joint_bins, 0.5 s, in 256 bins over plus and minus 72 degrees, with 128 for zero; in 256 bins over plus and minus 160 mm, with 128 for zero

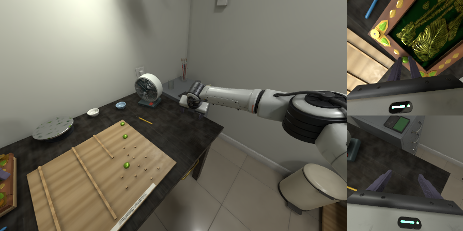R joints 92 4 -108 58 -108 58 79, 689 -21 86, 52 0 -85, -22 -97 -14, 96. L joints 98 104 -107 75 90 -80 -13, 246 709 54, 0 0 -100, -28 96 0, 25. Torso joints 301. Base. Camera 154 12 528, 75 10 -65, 14 -99 0

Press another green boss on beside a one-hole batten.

128 128 128 128 128 128 128 191 128 128 128 128 128 128 128 69 128 128 128 128
